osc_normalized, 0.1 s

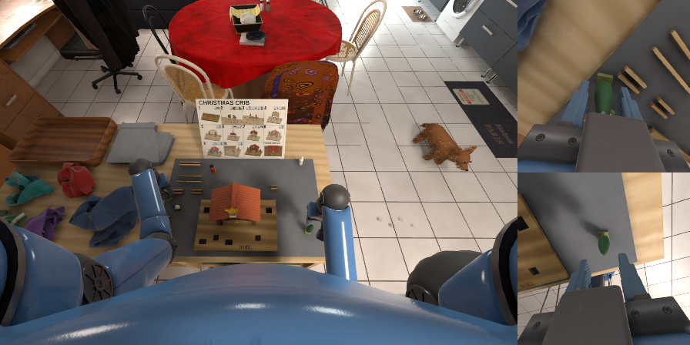R 326 -211 156, 1 0 -100, -12 -99 0, 43. L 476 416 60, 0 0 -100, 52 -85 0, 43. Base. Head 0 60. Camera 97 0 910, 50 0 -87, 0 -100 0

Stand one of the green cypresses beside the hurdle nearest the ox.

[0.000, 0.000, 0.000, 0.000, 0.000, 0.000, 0.09, 0.001, 0.000, 0.002, 0.000, 0.000, 0.000, 0.86, 0.000, 0.000, 0.000, 0.000, 0.000]
